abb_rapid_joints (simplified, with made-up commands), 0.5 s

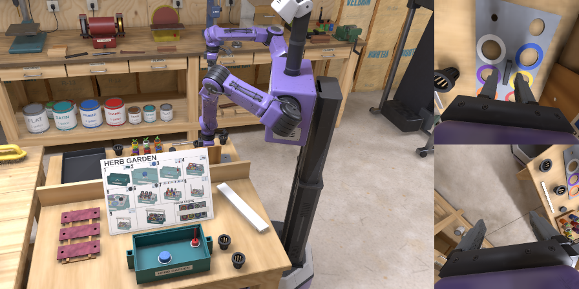R joints 140 81 49 114 -41 -116 69, 430 -385 312, 0 0 -100, 0 100 0, 94. L joints 115 -12 31 102 -51 -31 106, 384 11 44, 0 0 -100, -29 96 0, 36. Torso joints 833. Base. Camera 187 1414 1152, 9 -81 -59, -99 -14 4
T_ROB_R: MoveAbsJ [140.2,81.1,48.7,113.9,-41.3,-116.5,69.5], v10, fine, tool0;
T_ROB_R: g_MoveTo 94.0;
T_ROB_L: MoveAbsJ [115.1,-12.3,31.0,102.3,-51.0,-31.2,105.6], v10, fine, tool0;
T_ROB_L: g_MoveTo 36.5;
Set_torso [832.9];
Set_base [0.0,0.0,0.0];

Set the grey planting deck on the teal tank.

T_ROB_R: MoveAbsJ [140.1,81.1,48.7,113.9,-41.4,-116.4,69.4], v10, fine, tool0;
T_ROB_L: MoveAbsJ [110.5,-13.5,29.3,99.2,-55.1,-29.9,107.8], v60, fine, tool0;
